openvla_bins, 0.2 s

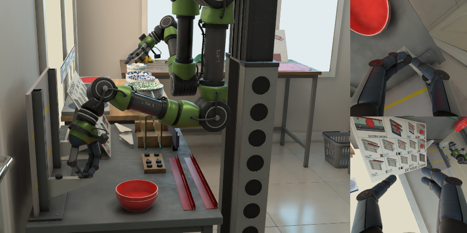R -189 -248 1957, -56 68 -48, 59 -8 -80, 52, tips 0 -35 145, 12 34 147, -12 34 147. L -258 157 1283, -2 96 28, -60 21 -77, 10, tips 0 15 145, 12 -12 147, -12 -13 147. Base. Camera 591, 2 -96 -28

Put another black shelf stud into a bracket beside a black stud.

128 128 128 128 128 128 105 128 128 128 128 128 128 128 128 128 128 128 128 128 128 128 17 128 132 129 128 124 129 128 124 129 128 128 128
